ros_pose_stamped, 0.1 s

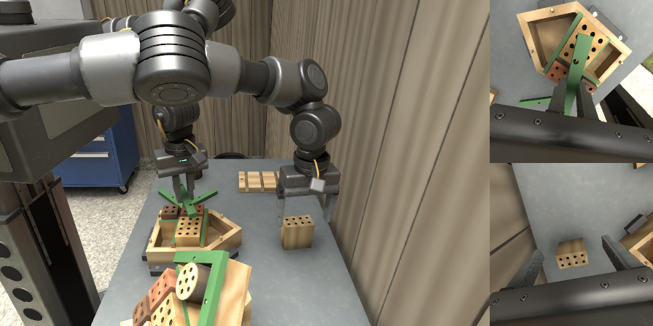R 661 -91 982, 1 0 -100, -96 -27 0, 95. L 384 -46 980, 0 0 -100, -86 -51 0, 17. Base. Camera 590 -610 1392, -10 87 -48, 99 12 1
right_pose: {position: {x: 0.6606, y: -0.0912, z: 0.9819}, orientation: {x: -0.798, y: 0.603, z: -0.003, w: 0.000}}
right_gripper: {position: 0.0947}
left_pose: {position: {x: 0.3843, y: -0.0458, z: 0.9804}, orientation: {x: 0.869, y: -0.494, z: 0.002, w: 0.001}}
left_gripper: {position: 0.0170}
base: {forward: 0.0000, left: 0.0000, turn_left: 0.000}

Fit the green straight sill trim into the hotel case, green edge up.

right_pose: {position: {x: 0.6605, y: -0.0912, z: 0.9820}, orientation: {x: -0.798, y: 0.603, z: -0.003, w: 0.001}}
left_pose: {position: {x: 0.3315, y: -0.0805, z: 0.9662}, orientation: {x: 0.789, y: -0.614, z: 0.002, w: 0.001}}
left_gripper: {position: 0.0000}
base: {forward: 0.0002, left: 0.0000, turn_left: 0.000}
